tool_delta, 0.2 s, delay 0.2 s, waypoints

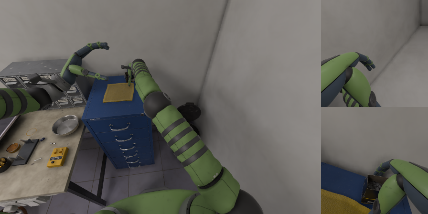R -230 572 833, -36 92 18, -13 -24 96, 118, tips 15 -28 141, 23 110 144, 6 110 143. L -199 240 446, 99 -4 14, 15 42 -90, 118, tips 15 27 141, 23 -110 144, 6 -110 144. Camera 1449, 0 73 68, 100 0 0

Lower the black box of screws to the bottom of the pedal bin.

R473513495509482478500t500501500i500500500m499500500 L500500501500500500500
